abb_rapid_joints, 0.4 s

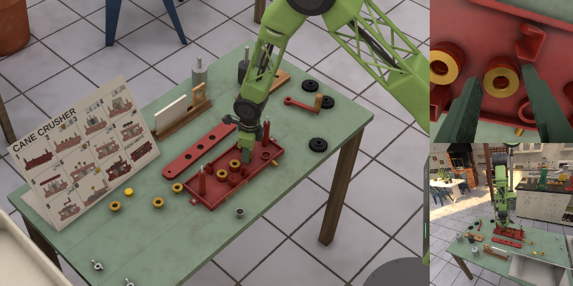R joints 8 47 122 0 11 -7, 724 -98 29, 0 0 -100, -2 -100 0, 43. Torso joints 716. Base. Camera 538 1164 1499, 15 -65 -74, -97 -23 1
MoveAbsJ [8.4,47.0,121.8,-0.3,11.2,-6.7], vmax, fine, tool0;
g_MoveTo 43.0;
Set_torso [716.1];
Set_base [0.0,0.0,0.0];

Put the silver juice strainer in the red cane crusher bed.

MoveAbsJ [7.4,44.1,122.2,-0.2,13.6,-8.0], vmax, fine, tool0;
g_MoveTo 48.0;
Set_base [0.1,0.0,0.0];
